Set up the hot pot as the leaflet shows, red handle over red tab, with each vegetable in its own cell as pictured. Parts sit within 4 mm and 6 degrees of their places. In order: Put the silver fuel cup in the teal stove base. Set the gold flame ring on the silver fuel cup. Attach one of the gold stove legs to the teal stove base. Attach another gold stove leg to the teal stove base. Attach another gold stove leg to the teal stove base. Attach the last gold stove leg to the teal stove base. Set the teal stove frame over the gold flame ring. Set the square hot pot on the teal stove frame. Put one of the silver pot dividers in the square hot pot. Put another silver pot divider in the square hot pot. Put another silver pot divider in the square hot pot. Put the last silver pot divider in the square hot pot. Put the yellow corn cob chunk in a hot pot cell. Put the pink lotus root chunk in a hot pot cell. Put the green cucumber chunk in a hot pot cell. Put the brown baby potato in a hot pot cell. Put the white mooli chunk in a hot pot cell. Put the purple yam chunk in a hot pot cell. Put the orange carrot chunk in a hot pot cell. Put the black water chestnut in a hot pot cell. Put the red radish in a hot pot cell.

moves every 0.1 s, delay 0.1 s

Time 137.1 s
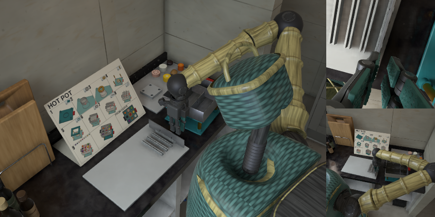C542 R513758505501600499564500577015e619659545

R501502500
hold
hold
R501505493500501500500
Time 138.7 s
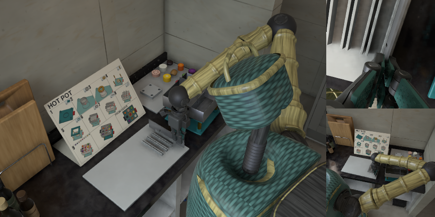C542 R514769501500600499565500576003e615663548

R500500500
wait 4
R500501500
hold
hold
R500492500
R500481500
R500468501e513488493
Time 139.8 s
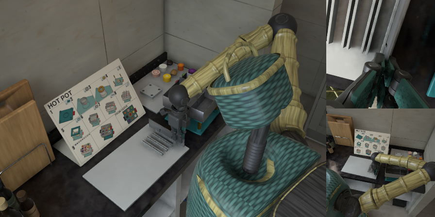C542 R514766501500600499565501576003e615663547

R501458501e517486491
R503453503e520485489
R505452505501499500500e522486488
R508453509e526489488
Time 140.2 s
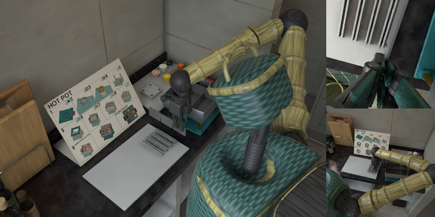C542 R516748502500600499565501576003e623657543

R512454513500499500500e529495489
R518460519500498500500
R523468525501497500500
R528480530501496499500
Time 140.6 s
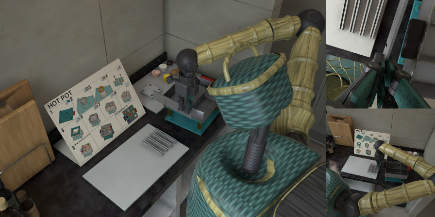C542 R522729509499600499563501578003e636655538

R531490534500496499500e541527494
R532497535500496500500
R530501532501497500500
R525502526501497499500
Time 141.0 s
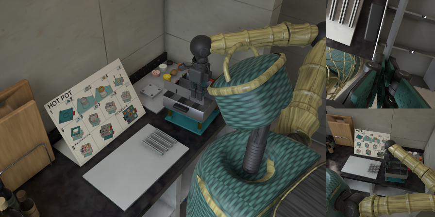C542 R536726524499600499558501581003e654665535

R519503520501497499500
R512505514
R507507508
R503504503
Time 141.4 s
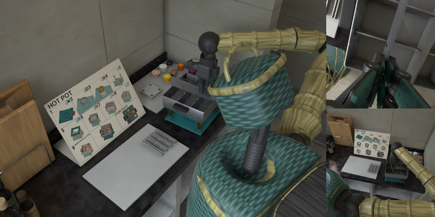C542 R544728532500600499556500583003e663673532

hold
hold
hold
R498502500502500502500
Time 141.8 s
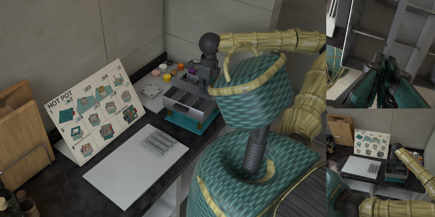C542 R544728532501600500556500583003e664674532

R497505499503500503500
R499506499502500503500
R500506499
R501506498501500501500
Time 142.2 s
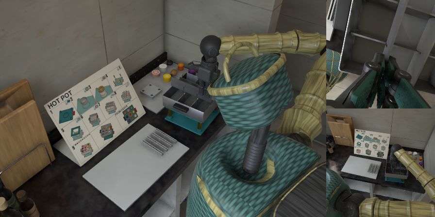C542 R544731532497600502556499583003e665675532

R502506498
R502505499499500499500
R500504500498500498500
R498505500498500497500
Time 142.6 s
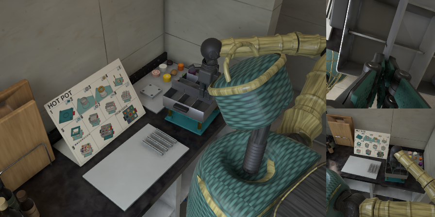C542 R545733532498600502556500583003e666676532

R498507500499500497500
R499509500
R500511500e499505502
R500509500e500507502
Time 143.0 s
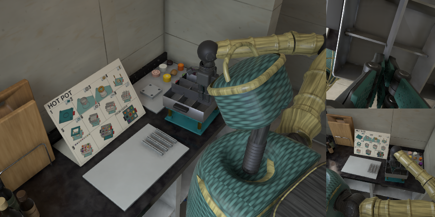C542 R544737532502600500556499583003e663675533

R500507499
R499507499
R500507499
hold
